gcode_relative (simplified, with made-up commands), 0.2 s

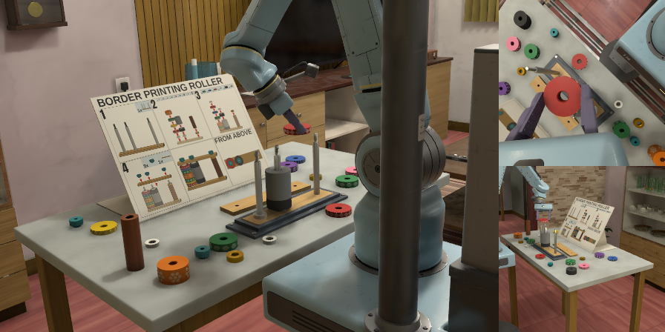R 349 -73 210, -32 -47 -82, -82 57 0, 55. Base. Camera -436 779 489, 71 -64 -30, -68 -73 -5

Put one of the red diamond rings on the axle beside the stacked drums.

G91 G1 X4.2 Y29.9 Z2.0 A0.0 B0.0 C0.0 S51.4
